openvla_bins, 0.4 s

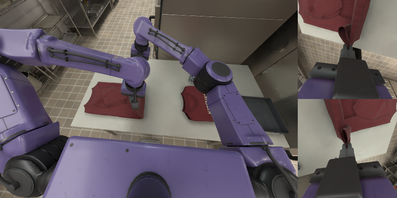R -61 -201 602, -18 45 87, -98 -16 -12, 4. L -81 2 495, -19 44 88, 98 16 13, 4. Base. Head 5 62. Camera 674, 0 -47 -88

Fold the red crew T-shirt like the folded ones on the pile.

137 127 128 128 130 133 5 134 127 129 128 130 131 4 128 128 134 128 128
